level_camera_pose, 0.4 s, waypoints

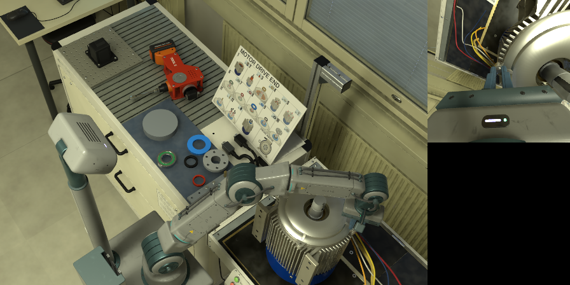R 462 1447 742, 0 100 -1, -95 0 32, 12. Base. Camera 1798, 1 81 59, 100 -2 0
R616862435500600499405500532012 B500500500

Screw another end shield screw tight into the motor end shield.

R616862436500600499442501581000 B500500501
